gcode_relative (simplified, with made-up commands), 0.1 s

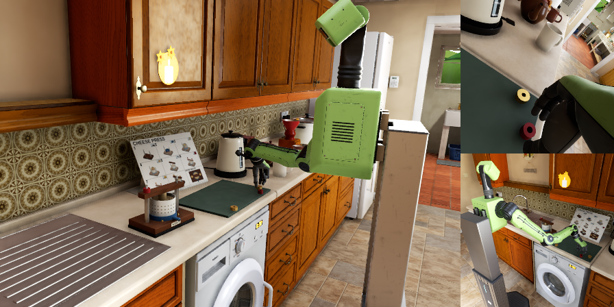R 465 -585 63, -1 1 -100, -17 -99 -1, 39, tips 15 20 124, 24 74 125, 6 74 125, -10 40 66. Base. Camera -39 1105 605, 36 -91 -22, -93 -37 4

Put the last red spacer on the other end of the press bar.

G91 G1 X-1.3 Y-1.0 Z-0.8 A-0.2 B0.2 C-0.1 S39.5
